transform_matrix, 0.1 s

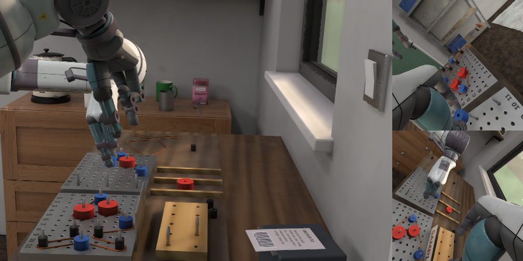R 650 -386 242, 21 -2 -98, 27 96 4, 32, tips 21 22 153, 21 95 155, 8 54 92. L 587 -148 101, 21 -3 -98, -2 100 -4, 10, tips 21 -36 153, 23 -77 155, 9 -56 78. Camera 770 -1279 463, 1 97 -25, 100 0 4
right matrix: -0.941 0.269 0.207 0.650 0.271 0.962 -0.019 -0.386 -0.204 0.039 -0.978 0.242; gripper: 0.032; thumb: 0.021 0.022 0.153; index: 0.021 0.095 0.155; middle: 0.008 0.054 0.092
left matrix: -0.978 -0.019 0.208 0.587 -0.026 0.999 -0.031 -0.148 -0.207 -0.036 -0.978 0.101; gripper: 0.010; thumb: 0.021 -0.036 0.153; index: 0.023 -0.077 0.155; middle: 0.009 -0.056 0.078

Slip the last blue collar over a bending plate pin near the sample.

right matrix: -0.941 0.268 0.208 0.650 0.271 0.963 -0.018 -0.386 -0.205 0.039 -0.978 0.242; index: 0.021 0.094 0.155; middle: 0.008 0.054 0.093
left matrix: -0.978 -0.018 0.208 0.581 -0.026 0.999 -0.037 -0.154 -0.207 -0.042 -0.977 0.091; gripper: 0.000; thumb: 0.022 -0.045 0.151; index: 0.024 -0.069 0.153; middle: 0.009 -0.056 0.079
